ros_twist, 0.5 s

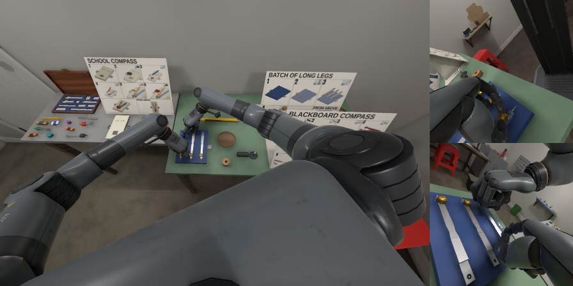R 565 -88 21, -2 14 -99, -14 98 14, 0, tips 35 77 94, 30 110 121, 6 40 65, -13 38 59. L 453 9 24, 0 0 -100, 71 71 0, 3, tips 17 -32 107, 25 -58 109, 6 -45 63, -14 -42 57. Base. Head -24 61. Camera 109 -26 695, 44 -19 -88, -40 -92 0

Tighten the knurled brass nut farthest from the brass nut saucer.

right_twist: {linear: {x: 0.000, y: 0.000, z: 0.000}, angular: {x: 0.00, y: 0.00, z: 0.00}}
right_gripper: {position: 0.000}
right_thumb: {thumb_x: 0.000, thumb_y: 0.000, thumb_z: 0.000}
right_index: {index_x: 0.000, index_y: 0.000, index_z: 0.000}
right_middle: {middle_x: 0.000, middle_y: 0.000, middle_z: 0.000}
right_ring: {ring_x: 0.000, ring_y: 0.000, ring_z: 0.000}
left_twist: {linear: {x: -0.007, y: -0.001, z: 0.000}, angular: {x: 0.00, y: 0.00, z: -1.22}}
left_gripper: {position: 0.001}
left_thumb: {thumb_x: 0.000, thumb_y: 0.000, thumb_z: 0.000}
left_index: {index_x: 0.000, index_y: 0.000, index_z: 0.000}
left_middle: {middle_x: 0.000, middle_y: 0.000, middle_z: 0.000}
left_ring: {ring_x: 0.000, ring_y: 0.000, ring_z: 0.000}
cmd_vel: {linear: {x: 0.000, y: 0.000}, angular: {z: 0.000}}
head: {pan: 0.00, tilt: 0.00}
